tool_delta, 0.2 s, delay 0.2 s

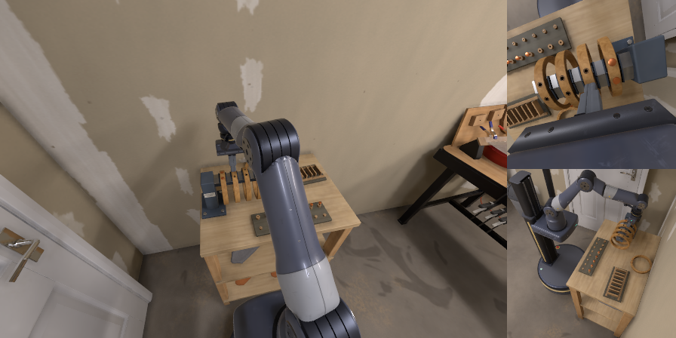R -82 521 566, 4 98 -20, -98 0 -20, 0. Base. Head -10 43. Camera 711, 0 68 73, 100 0 0

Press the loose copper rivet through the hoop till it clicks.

R501499519500501500501 B500500500
